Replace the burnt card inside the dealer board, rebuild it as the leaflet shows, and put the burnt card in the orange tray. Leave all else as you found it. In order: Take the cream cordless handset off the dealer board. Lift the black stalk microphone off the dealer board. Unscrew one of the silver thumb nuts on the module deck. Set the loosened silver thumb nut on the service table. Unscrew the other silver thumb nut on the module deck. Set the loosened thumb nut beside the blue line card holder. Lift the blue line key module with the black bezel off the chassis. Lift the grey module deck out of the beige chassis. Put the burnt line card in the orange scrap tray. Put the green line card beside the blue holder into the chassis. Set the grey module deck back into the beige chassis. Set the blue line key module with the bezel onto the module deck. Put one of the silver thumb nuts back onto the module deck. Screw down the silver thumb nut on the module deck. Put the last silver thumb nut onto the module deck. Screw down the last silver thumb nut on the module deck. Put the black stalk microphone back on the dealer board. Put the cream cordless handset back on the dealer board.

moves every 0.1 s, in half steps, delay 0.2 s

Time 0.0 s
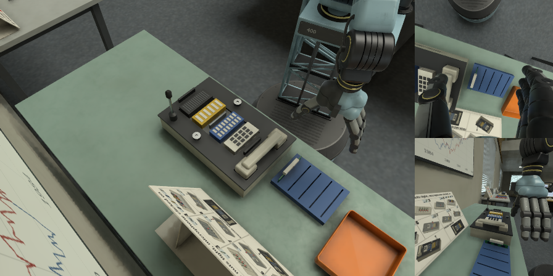C557 R576675371500600500587501450152t500408676i530590678m500590678r470590678e593535461

hold
B505500500
B518500500
B535500500
B547500500
B551500500
B545500500
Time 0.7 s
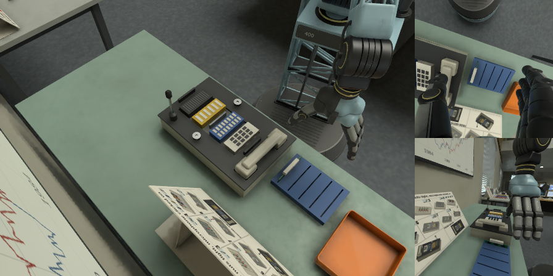C557 R570675361499600500587501450152t500408676i530590678m500590678r470590678e587535451

B532500500
B515500500
hold
hold
hold
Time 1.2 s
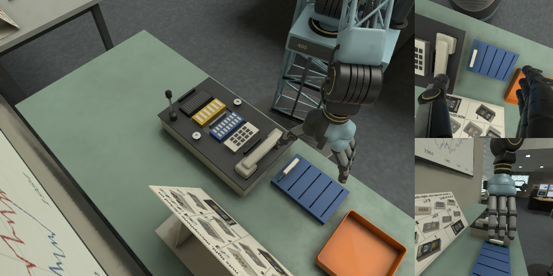C557 R564675349500600500587500450152t500408676i530590678m500590678r470590678e580535439

R498502500
R491500507500502500500t500503500i500497500m500497500r500497500
R480502513500506500500t500507500i500493500m500493500r500493500
R458508522500512500500t500510500i500490500m500490500r500490500
R438512533500516500500t500510500i500490500m500490500r500490500
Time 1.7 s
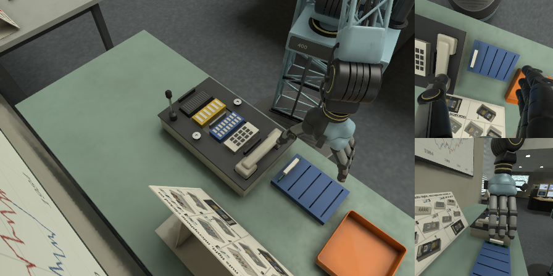C557 R562675351500600500586501448152t500411676i530587679m500587679r470587679e580535440

R415516547500522500500t500509499i500490499m500490499r500490499
R402518555500526500500t500508499i500489499m500489499r500489499
R407518550500524500500t500507500i500489500m500489500r500489500
R423514540500520500500t500506500i500490500m500490500r500490500
R447510530500514500500t500507500i500489500m500489500r500489500
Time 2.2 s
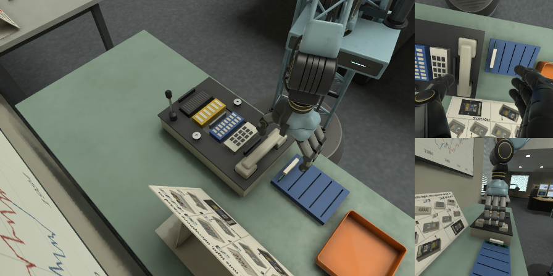C557 R542679361500600500575500433122t500424676i530569678m500569678r470569678e574535443

R467506519500508500500t500508500i500489500m500489500r500489500
R484502510t500509499i500489500m500489500r500489500
Rt500509499i500489500m500489500r500489500
Rt500509500i500488500m500488500r500488500
Rt500510500i500488500m500488500r500488500
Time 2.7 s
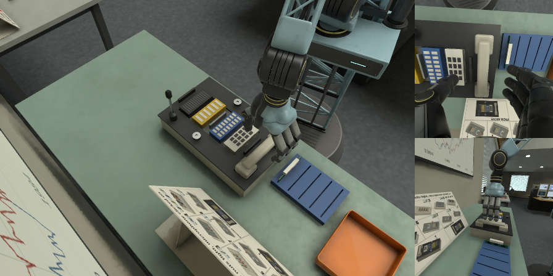C557 R534680366500600500570500429095t500435676i530553678m500553678r470553678e572536444

Rt500510500i500488500m500488500r500488500
Rt500511500i500495500m500495500r500495500
R500500500t500510500i500495500m500495500r500495500
Rt500511500i500496500m500496500r500496500
Rt500511500
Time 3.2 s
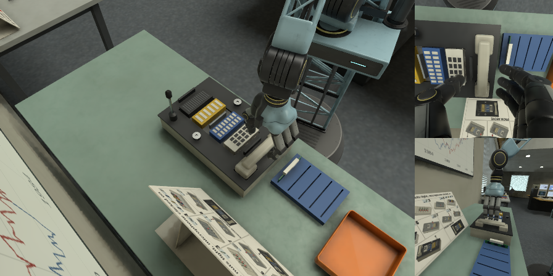C557 R534680366500600500570500429070t500447676i530541678m500541678r470541678e572536444

Rt500505500
Rt500517496i500490498m500490498r500490498
Rt500502500i500499500m500499500r500499500
R500506500t500503500i500498500m500498500r500498500
R498518498500502500500t500502502i500498501m500498501r500498501
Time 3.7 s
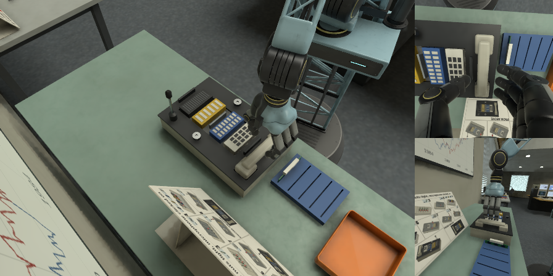C557 R534680366500600500570500429045t500464674i530532677m500532677r470532677e572536444

R498534498i500496500m500496500r500496500
R498548498t500504500i500496500m500496500r500496500
R498550500t500505500i500495500m500495500r500495500
R498542500t500506500
R500526500i500496500m500496500r500496500
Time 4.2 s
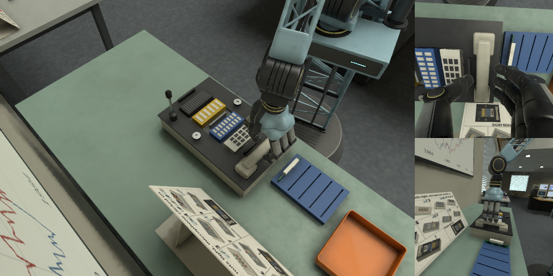C557 R533689365500600500569500428040t500466676i530529678m500529678r470529678e568539439

Rt500505500i500495500m500495500r500495500
Rt500502500
R500500500t500500499i500496500m500496500r500496500
Rt500499500i500495500m500500501r500501500
Rt500505499i500498500m500498500r500498500
Rt500514496i500496498m500495498r500495498
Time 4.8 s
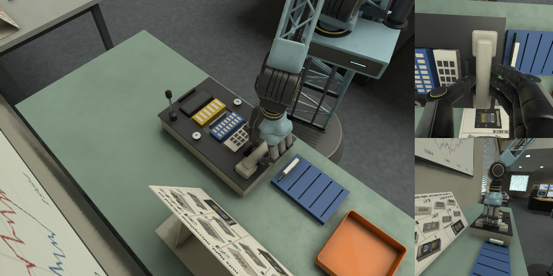C557 R533692365500600500569500428031t500470676i530522678m500524678r470524678e567540437

Rt500520493i500493497m500491496r500491497
Rt500520493i500491497m500491497r500490497
Rm500490497
hold
Ri500490497
hold
R500498500
R500488500
R500474500
R500448502
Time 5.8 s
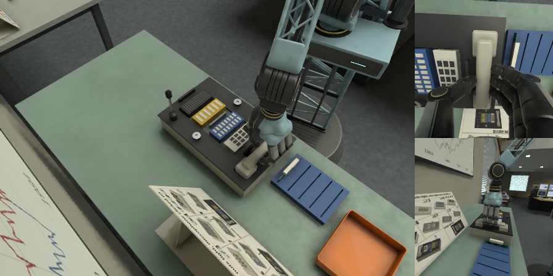C557 R533692365500600500569500428027t500473675i530523678m500523678r470523678e567540438

R500426502
R498408500
R498400502
R486398514500504500500
R471402530500508500500
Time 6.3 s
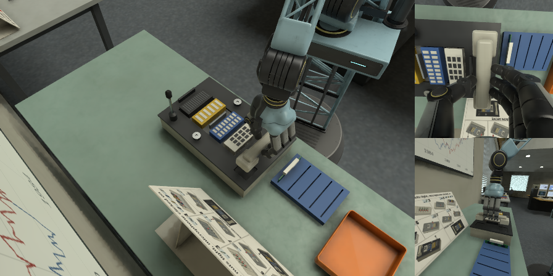C557 R533676365500600500569500428026t500473675i530523678m500523678r470523678e574534447

R447420554502514500500
R428440571502518500500
R413464587500522498500
R406480594500524498500
R401492598502524500500
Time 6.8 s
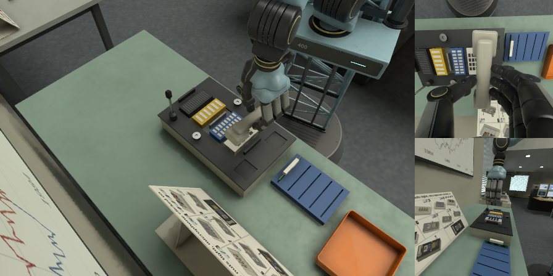C557 R522656377500600500562500421026t500473675i530523678m500523678r470523678e579529460

R401494598502524500500
R403492600502524500500
R403492600500524500500
R401494598500524502500
R403494598502526502500
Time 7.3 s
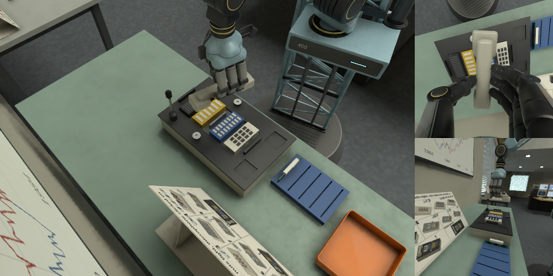C557 R497654402501600500544499410026t500473675i530523678m500523678r470523678e575529466

R403492598502526500500
R403494598502524500500
R401494600502524502500
R403494598502524502500
R404498596500524502500
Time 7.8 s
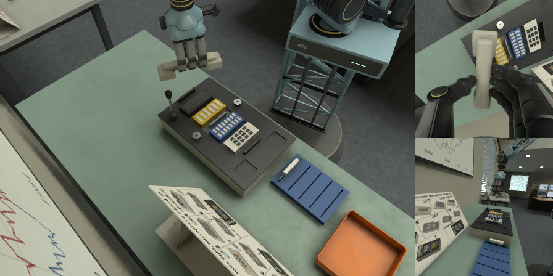C557 R473652427501600500523500403026t500473675i530523678m500523678r470523678e565531468

R408506595500524500500
R418528584500522500500
R432550570502518502500
R454574545502512502500
R473586528
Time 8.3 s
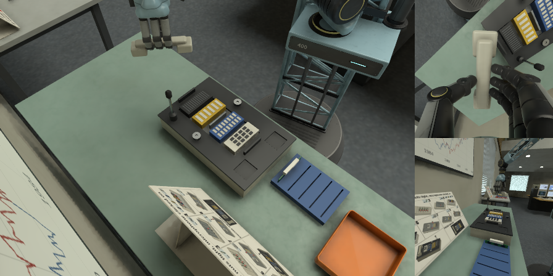C557 R450655450501600499503499400026t500473675i530523678m500523678r470523678e550537470

R490594511500502502500
R498594502
R502594498
R502594498
R504594499t500518494r500489496
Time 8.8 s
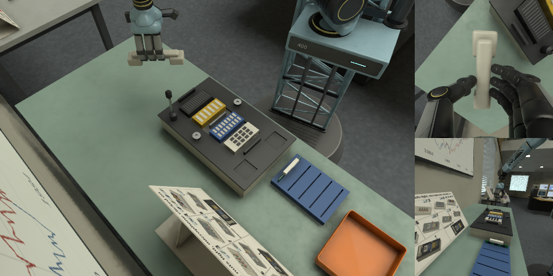C557 R445677455500600500499500400026t500473675i530523678m500523678r470523678e538545468

R504592499500500500500
R503588496
R502580498
R502558500
R502536500
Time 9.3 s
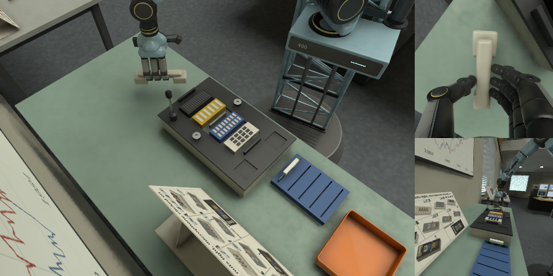C557 R445701455501600500499500400026t500473675i530523678m500523678r470523678e527554466

R500514500
R500504500
hold
hold
hold
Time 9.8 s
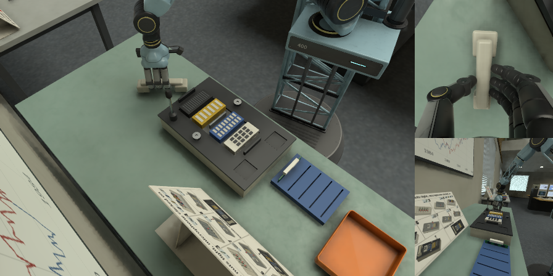C557 R445708455500600500499500400026t500473675i530523678m500523678r470523678e524556465

R500500500
R500502500498500502500
R500506500
R500506502
R502508500498500500500
R502506500
R502506500
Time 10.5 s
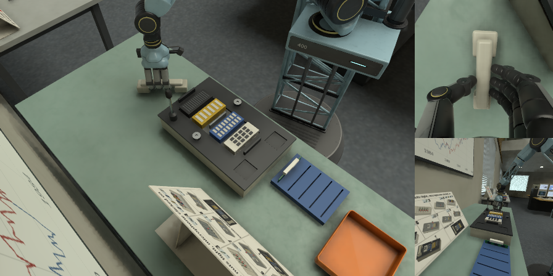C557 R445709455500600499499499400026t500473675i530523678m500523678r470523678e524556466

R500506498
R500498500
hold
hold
hold
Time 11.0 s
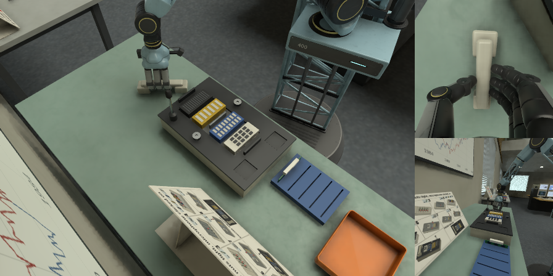C557 R445710455500600498499498400026t500473675i530523678m500523678r470523678e523557467

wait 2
R500500498t500515495i500494498m500491497r500494498
Rt500509499i500501501m500498500r500500501
Rt500486507i500528507m500519506r500528507
Rt500457507i500576496m500541507r500575496
Rt500443503i500589483m500555502r500589483
Rt500446495i500571474m500547496r500571474
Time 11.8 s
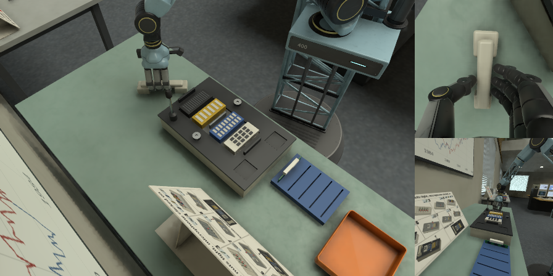C557 R445710455500600498499498400055t500462681i530551685m500540684r470551685e523557467

Rm500531492
Ri500515489m500515495r500514489
Ri500507494m500507497r500507494
Rt500497498m500501499
R500492500t500502499m500496500
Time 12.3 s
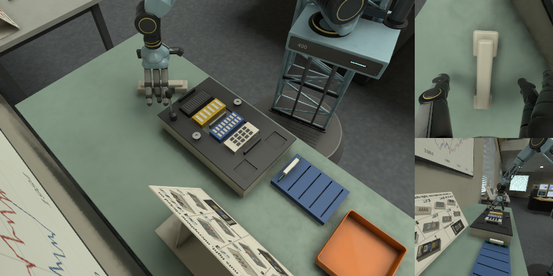C557 R445710455500600498499498400152t500409677i530623658m500589678r470623658e523557467

R500480500t500506499m500492500
R500456498t500509500m500490500
R503436494500502500500t500510499m500490499
R505416483500508500500t500510499m500490499
R509404467500514500500t500508500m500490500
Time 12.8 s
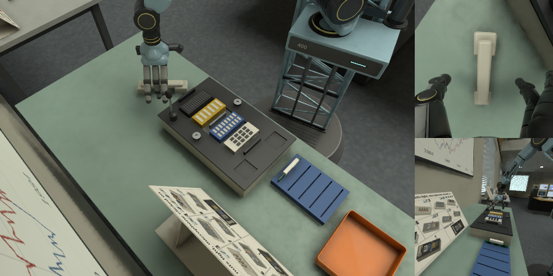C557 R445702455500600498498498400137t500418676i530625657m500578678r470625657e527553467

R516400448500522500500t500507500m500489500
R523404431500528500500t500506500m500489500
R528414413498536498500t500507500m500488500
R530420402498540498500t500508500m500489500
R531424396498542500500t500508499m500489500
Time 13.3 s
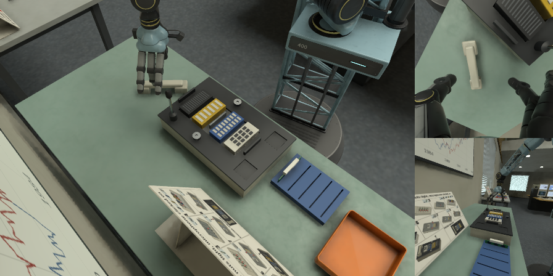C557 R450679440498600497478497403110t500429676i530625657m500562678r470625657e542543463

R533426394500542500500t500509499m500489500
R533430396500542500500t500509500m500488500
R532440402498540498500t500509500m500488500
R526456417498534500500t500509500m500488500
R521474432498528500500t500510500m500489500
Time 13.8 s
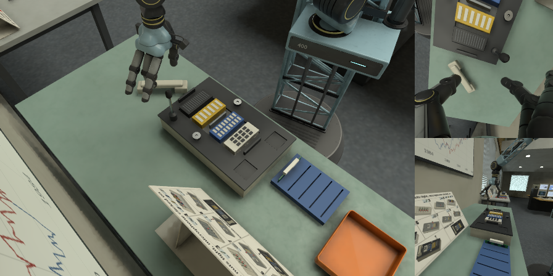C557 R458661415497600497444496418081t500440676i530625657m500545678r470625657e555539454

R513494456500518500500t500509500m500495500
R508510475500510500500t500510500m500496500
R503512492t500511500
Rt500512500m500498500
Rt500503500
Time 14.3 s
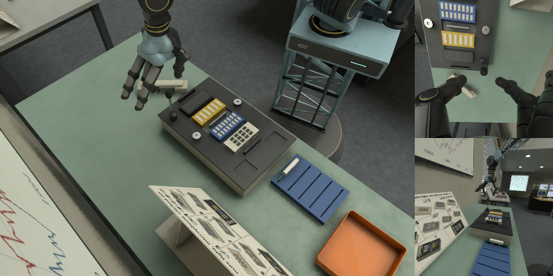C557 R461659404497600497432496427058t500453676i530625657m500535678r470625657e557539449

R500500500t500505499i500497503m500489498r500497503
Rt500502500i500500501m500499500r500500501
Rt500505500
Rt500501500m500503500r500501499
Rt500503500m500503500
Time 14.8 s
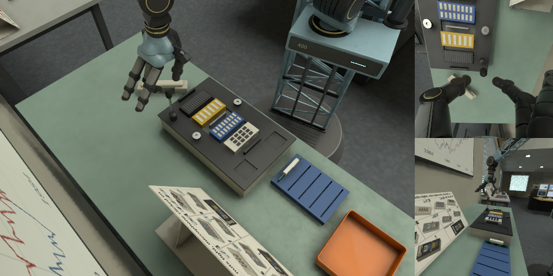C557 R461659404497600497432496427047t500461676i530625657m500531678r470625657e557539449

Ri500501499
R500504500m500498500
R502512498t500505500m500496500
R503526496
R503540496t500505500m500496500
R502546498t500505500m500496500
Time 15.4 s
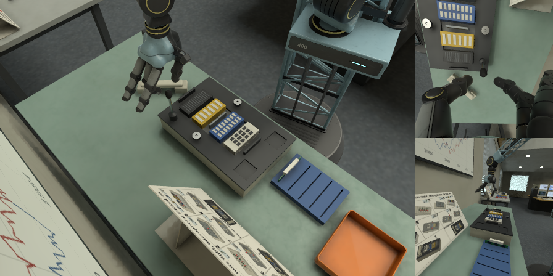C557 R461660404497600497432496427044t500464676i530623659m500531678r470622659e557540449

R500540500t500505500
R500526500t500505500m500496500
Rt500505500m500496500
R502502500t500504500
Rt500504500m500496500
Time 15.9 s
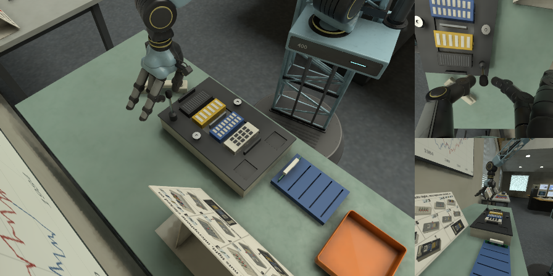C557 R461670403497600497432496427030t500472676i530623659m500525678r470622659e553542447

Rt500504500
Rt500504500m500496500
Rt500504500m500496500
Rt500504500
Rt500504500m500501500
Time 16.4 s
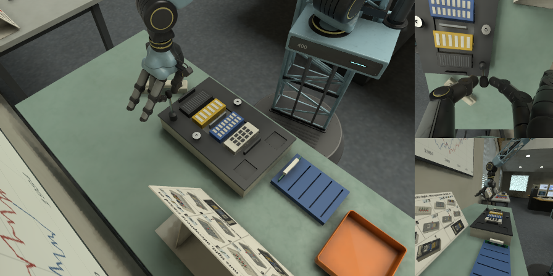C557 R461670404497600497432496427019t500477676i530623659m500520678r470622659e554542447

Rt500507498i500501499m500489496r500501499
Rt500516493i500497502m500474488r500498502
Rt500525487i500494505m500460478r500494505
Rt500525487i500492507r500492506
Rt500526487i500494505m500461478r500492506
R500490500t500525488i500495504r500494504
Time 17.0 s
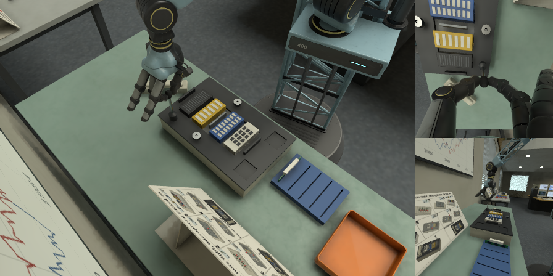C557 R461670404497600497432496427013t500481675i530616664m500517677r470618663e554542447

R500480500i500495503r500498501
R493468505500506500500
R486466510500514498500i500498501r500502498
R466480523500532498500i500495503
R448494534500552500500i500493504
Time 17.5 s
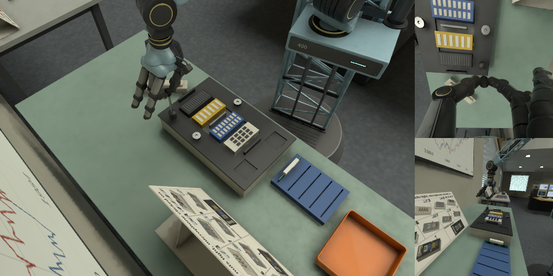C557 R461666404496600497430496429013t500481675i530608670m500517677r470604673e555541448

R427512551500574500500
R411522561500588500500
R398530569500600500500i500496502
R391532574500606502500
R391532576500608502500
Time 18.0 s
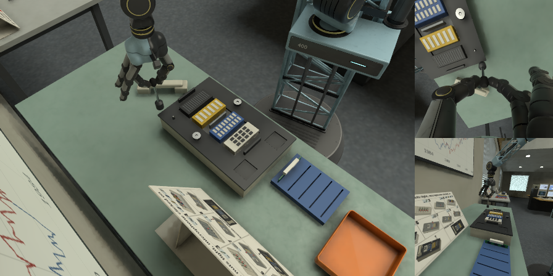C557 R444667415497600499402497478013t500481675i530602674m500517677r470602674e545549443

R391534576502608502500i500497501
R391534574502608500500
R391534572500606500500
R402534569500596502500i500497501r500506496
R416534559500582502500
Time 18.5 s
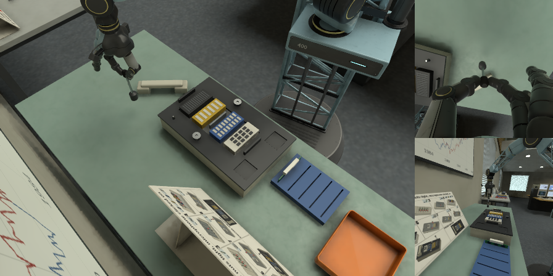C557 R417675434498600503426496567013t500481675i530597676m500517677r470602674e524569437

R441534541502560502500
R459538528502540502500
R482536513500520502500
R493528505500508502500
R500516500
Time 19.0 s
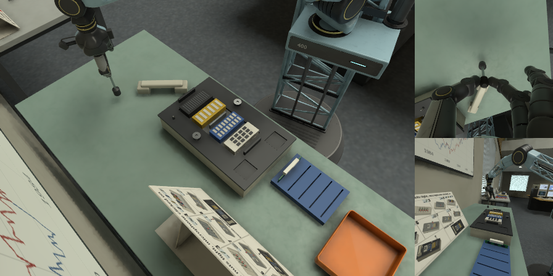C557 R400684445500600505474496597013t500481675i530594676m500517677r470603674e510585438

hold
hold
hold
hold
hold
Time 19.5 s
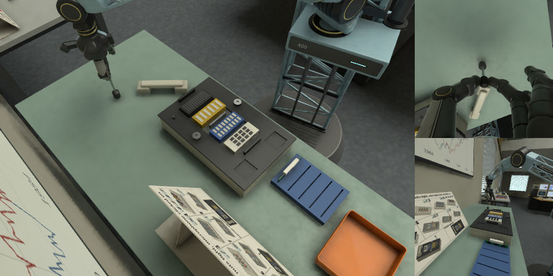C557 R399687446500600504476496597013t500481675i530594676m500517677r470603674e510585438

R500502500e503504492
R500506500502500500500
R500512498
R500512498504500501500
R502510500
R502508498
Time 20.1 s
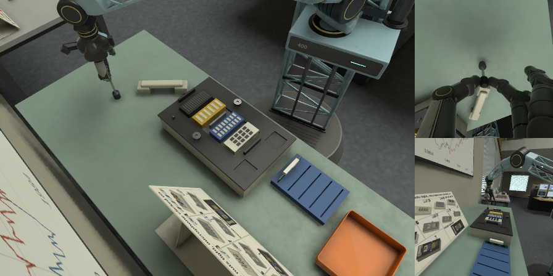C557 R399688446499600505476495597013t500481675i530594676m500517677r470603674e510586436

R500500500
hold
hold
hold
hold
